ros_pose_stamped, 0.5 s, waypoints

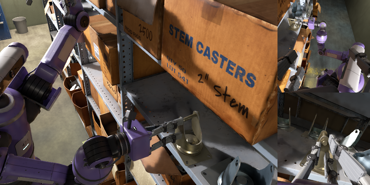R 662 43 98, 72 69 -7, 69 -71 13, 16. L 194 191 379, 51 -60 -61, -52 -78 34, 128. Camera 723 -506 643, -24 76 -60, 95 30 0
right_pose: {position: {x: 0.6624, y: 0.0426, z: 0.0981}, orientation: {x: -0.659, y: -0.315, z: -0.649, w: 0.212}}
right_gripper: {position: 0.0162}
left_pose: {position: {x: 0.1945, y: 0.1906, z: 0.3791}, orientation: {x: 0.877, y: -0.188, z: 0.350, w: 0.269}}
left_gripper: {position: 0.1280}

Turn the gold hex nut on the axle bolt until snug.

right_pose: {position: {x: 0.6599, y: 0.0439, z: 0.0961}, orientation: {x: -0.693, y: -0.250, z: -0.614, w: 0.282}}
right_gripper: {position: 0.0125}
left_pose: {position: {x: 0.1948, y: 0.1915, z: 0.3788}, orientation: {x: 0.878, y: -0.188, z: 0.350, w: 0.269}}
